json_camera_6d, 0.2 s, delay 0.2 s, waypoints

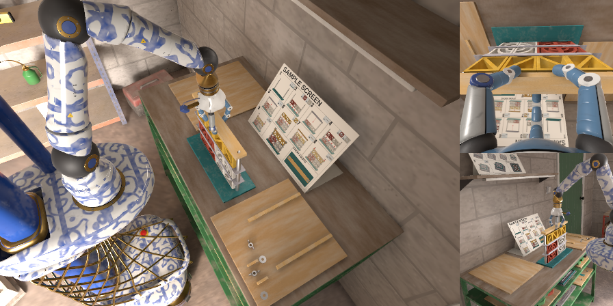R -49 -105 985, 7 56 83, 4 -83 56, 56, tips 0 -37 147, 34 19 147, -27 16 148. Base. Camera 992, 0 -58 -81
{"arm": {"position": [-0.049, -0.105, 0.985], "rotation": [-0.996, 0.007, 0.085, 0.042, -0.829, 0.558], "gripper": 0.056, "thumb": [0.000, -0.037, 0.147], "index": [0.034, 0.019, 0.147], "middle": [-0.027, 0.016, 0.148]}, "base": [0.000, 0.000, 0.000]}

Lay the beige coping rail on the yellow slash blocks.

{"arm": {"position": [-0.049, -0.102, 0.990], "rotation": [-0.996, 0.006, 0.086, 0.043, -0.829, 0.557], "gripper": 0.041, "thumb": [0.000, -0.032, 0.146], "index": [0.027, 0.021, 0.146], "middle": [-0.011, 0.006, 0.142]}, "base": [0.000, 0.001, 0.000]}
